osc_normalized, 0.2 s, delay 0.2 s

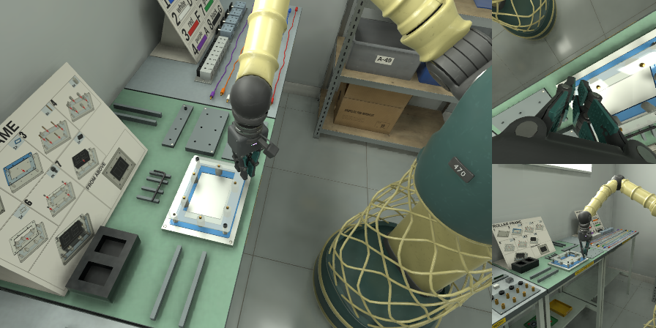R 632 -230 926, -1 0 -100, 98 18 -1, 8. Base. Camera 843 234 1568, -26 -57 -77, -94 34 6

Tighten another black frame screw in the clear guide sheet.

[0.004, 0.000, 0.000, 0.002, 0.001, -0.117, 1.00, 0.000, 0.000, 0.000]
